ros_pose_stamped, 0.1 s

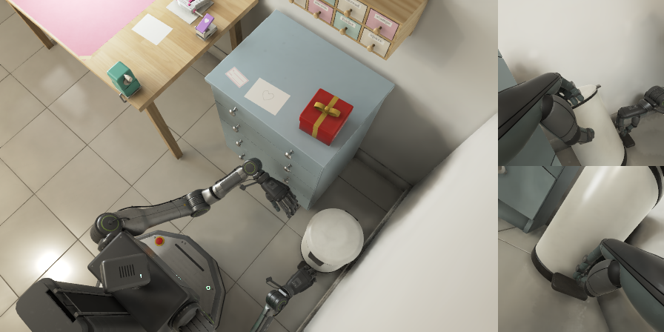R 553 -447 72, 52 -10 -85, 83 -16 53, 0, tips 16 57 143, 27 62 149, 4 61 149, -15 61 145, -33 64 130. L 650 -207 359, -18 -65 -74, -5 76 -65, 66, tips 18 -14 148, 25 -97 149, 4 -98 149, -15 -98 145, -33 -101 130. Camera 292 -436 2035, 24 27 -93, 66 -75 -5
right_pose: {position: {x: 0.5530, y: -0.4468, z: 0.0718}, orientation: {x: 0.742, y: 0.611, z: 0.177, w: 0.213}}
right_gripper: {position: 0.0000}
right_thumb: {thumb_x: 0.0165, thumb_y: 0.0569, thumb_z: 0.1434}
right_index: {index_x: 0.0272, index_y: 0.0620, index_z: 0.1490}
right_middle: {middle_x: 0.0035, middle_y: 0.0605, middle_z: 0.1485}
right_ring: {ring_x: -0.0150, ring_y: 0.0612, ring_z: 0.1449}
right_little: {little_x: -0.0327, little_y: 0.0636, little_z: 0.1304}
left_pose: {position: {x: 0.6500, y: -0.2070, z: 0.3594}, orientation: {x: -0.009, y: -0.934, z: 0.346, w: 0.092}}
left_gripper: {position: 0.0662}
left_thumb: {thumb_x: 0.0177, thumb_y: -0.0137, thumb_z: 0.1483}
left_index: {index_x: 0.0250, index_y: -0.0975, index_z: 0.1495}
left_middle: {middle_x: 0.0045, middle_y: -0.0979, middle_z: 0.1494}
left_ring: {ring_x: -0.0146, ring_y: -0.0978, ring_z: 0.1448}
left_little: {little_x: -0.0329, little_y: -0.1009, little_z: 0.1303}

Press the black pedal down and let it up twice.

right_pose: {position: {x: 0.5531, y: -0.4469, z: 0.0555}, orientation: {x: 0.742, y: 0.611, z: 0.177, w: 0.214}}
right_thumb: {thumb_x: 0.0165, thumb_y: 0.0499, thumb_z: 0.1454}
right_index: {index_x: 0.0262, index_y: 0.0630, index_z: 0.1500}
right_middle: {middle_x: 0.0045, middle_y: 0.0615, middle_z: 0.1495}
right_little: {little_x: -0.0326, little_y: 0.0637, little_z: 0.1304}
left_pose: {position: {x: 0.6499, y: -0.2072, z: 0.3593}, orientation: {x: -0.009, y: -0.934, z: 0.346, w: 0.092}}
left_gripper: {position: 0.0666}
left_thumb: {thumb_x: 0.0179, thumb_y: -0.0133, thumb_z: 0.1483}
left_index: {index_x: 0.0250, index_y: -0.0977, index_z: 0.1495}
left_middle: {middle_x: 0.0045, middle_y: -0.0981, middle_z: 0.1494}
left_ring: {ring_x: -0.0145, ring_y: -0.0980, ring_z: 0.1448}
left_little: {little_x: -0.0328, little_y: -0.1008, little_z: 0.1303}
